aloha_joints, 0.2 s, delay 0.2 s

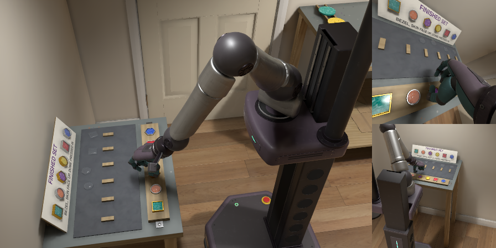R joints -38 48 -25 117 74 -13 -18, 503 50 889, 0 0 -100, 83 -56 0, 16, tips 18 26 106, 18 68 108, 7 45 64, -10 41 58, -22 41 53. Torso joints 766. Base. Camera 486 878 1917, -10 -71 -70, -99 15 -1
[-0.666, 0.845, -0.438, 2.048, 1.298, -0.226, -0.312, 0.16, 0.018, 0.026, 0.106, 0.018, 0.068, 0.108, 0.007, 0.045, 0.064, -0.010, 0.041, 0.058, -0.022, 0.041, 0.053, 0.766, 0.000, 0.000, 0.000]

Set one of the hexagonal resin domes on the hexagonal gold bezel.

[-0.484, 0.796, -0.270, 2.163, 0.894, -0.368, -0.051, 0.01, 0.018, 0.029, 0.105, 0.018, 0.064, 0.107, 0.007, 0.044, 0.065, -0.010, 0.042, 0.057, -0.021, 0.041, 0.053, 0.766, 0.000, 0.000, 0.000]
